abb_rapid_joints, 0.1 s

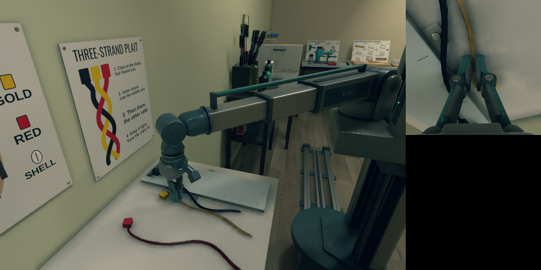R joints -46 87 169 169 0 -87 69, 605 574 795, 0 0 -100, 39 92 0, 5. Torso joints 567. Base. Camera 314 1060 1271, 34 -83 -43, -93 -37 -2
MoveAbsJ [-45.9,87.5,169.3,169.3,0.0,-87.3,69.1], vmax, fine, tool0;
g_MoveTo 4.9;
Set_torso [567.3];
Set_base [0.0,0.0,0.0];

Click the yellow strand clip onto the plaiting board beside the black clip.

MoveAbsJ [-46.9,88.1,167.6,167.6,0.0,-88.0,69.5], vmax, fine, tool0;
g_MoveTo 0.5;
